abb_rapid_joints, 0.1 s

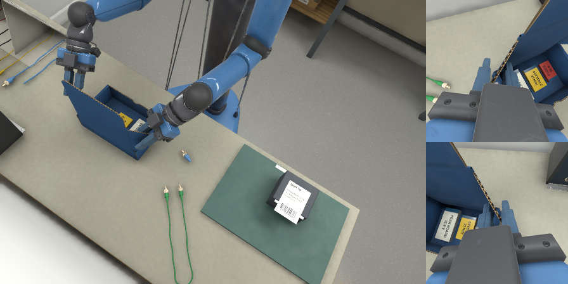R joints -4 -4 110 22 -60 -26, 560 -110 969, 68 37 -63, 47 -88 -1, 19. L joints 2 -7 113 25 -62 -31, 541 150 969, 69 -35 -63, -44 -90 1, 25. Torso joints 757. Base. Camera 758 468 1754, -41 -18 -89, -62 77 13
T_ROB_R: MoveAbsJ [-4.2,-3.7,109.9,21.6,-59.9,-26.4], vmax, fine, tool0;
T_ROB_R: g_MoveTo 18.9;
T_ROB_L: MoveAbsJ [2.3,-7.2,113.4,25.3,-61.7,-31.2], vmax, fine, tool0;
T_ROB_L: g_MoveTo 25.0;
Set_torso [757.2];
Set_base [0.0,0.0,0.0];

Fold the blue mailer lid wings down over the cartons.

T_ROB_R: MoveAbsJ [-11.4,-5.9,112.0,5.9,-55.4,-6.9], vmax, fine, tool0;
T_ROB_R: g_MoveTo 14.6;
T_ROB_L: MoveAbsJ [-5.3,-9.8,115.8,10.0,-55.9,-12.1], vmax, fine, tool0;
T_ROB_L: g_MoveTo 20.7;
